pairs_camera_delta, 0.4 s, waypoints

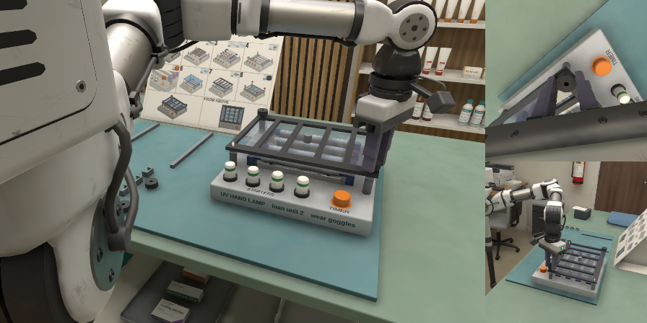R 232 -1 580, -1 88 48, -74 32 -59, 27. Base. Camera 394, 1 -88 -48

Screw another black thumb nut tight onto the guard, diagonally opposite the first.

position x=-2 y=+1 z=+0 rotation rx=-0.4 ry=+46.9 rz=+25.6 grip=-6 | base forward=+0 left=+0 turn_left=+0.0
